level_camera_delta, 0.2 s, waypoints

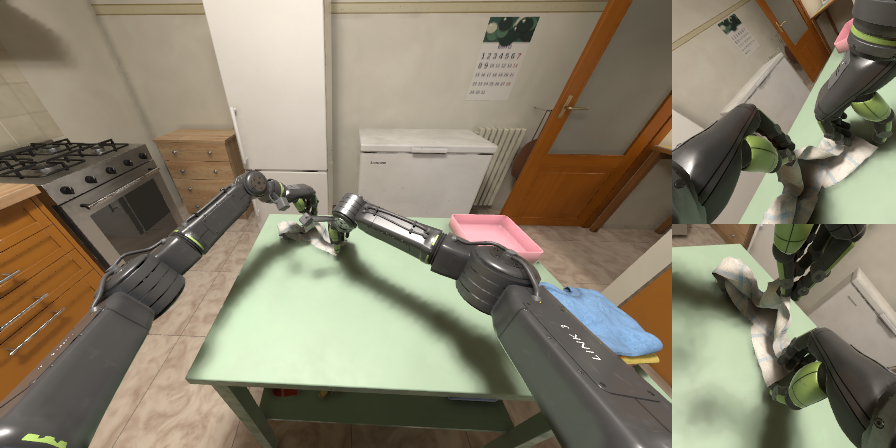R -1 467 536, 0 100 2, -17 -2 98, 30, tips 15 24 125, 21 69 125, 4 69 125, -13 70 122, -28 72 110. L -76 394 602, 26 94 23, -70 35 -62, 0, tips 15 -39 125, 22 -51 126, 7 -50 126, -13 -47 122, -28 -49 109. Base. Camera 1308, 0 58 81, 100 0 0

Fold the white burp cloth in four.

R498506502500500500501t500500500i500500500m500500500r500500500l500500500 L500500500500500500501t505456474i497525487m498512494r500500500l501500500 B500500500
